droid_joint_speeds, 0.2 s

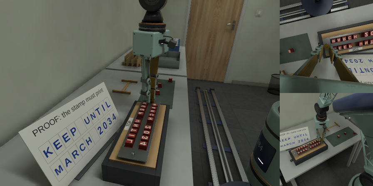R joints -1 24 127 0 29 -159, 602 13 108, 0 0 -100, 34 94 0, 28. Torso joints 37. Base. Camera 512 624 413, 18 -88 -43, -98 -21 3

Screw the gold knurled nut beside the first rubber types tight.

[-0.02, 0.00, 0.01, -0.01, 0.00, -0.64, 0.88, 0.000, 0.000, 0.000, 0.00]
